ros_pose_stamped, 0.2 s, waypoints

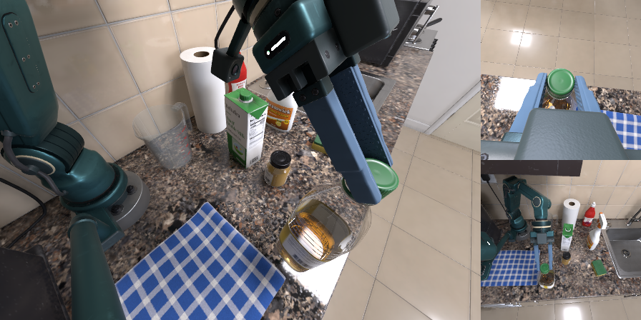R 202 -379 1186, 2 -71 -71, -100 -3 0, 35. Camera 58 -350 1311, 48 42 -77, 66 -75 0
pose: {position: {x: 0.2023, y: -0.3788, z: 1.1864}, orientation: {x: 0.662, y: -0.644, z: 0.275, w: 0.265}}
gripper: {position: 0.0353}

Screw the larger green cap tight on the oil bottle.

pose: {position: {x: 0.2021, y: -0.3785, z: 1.1844}, orientation: {x: 0.573, y: -0.724, z: 0.238, w: 0.301}}
gripper: {position: 0.0253}
